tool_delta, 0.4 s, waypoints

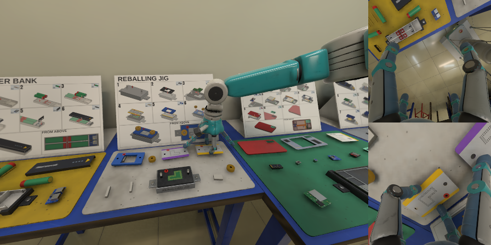R 96 295 382, 0 100 1, -9 -1 100, 43, tips 0 -28 122, 93 0 112, 0 28 122, -92 0 112. L -394 44 73, 0 100 0, 89 0 46, 126, tips 0 73 123, 73 0 123, 0 -73 123, -73 0 123. Base. Camera 313, 0 45 90, 100 0 0

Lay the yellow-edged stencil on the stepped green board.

R501499487500500500484t500503500i497500502m500496499r502500501 B500500500
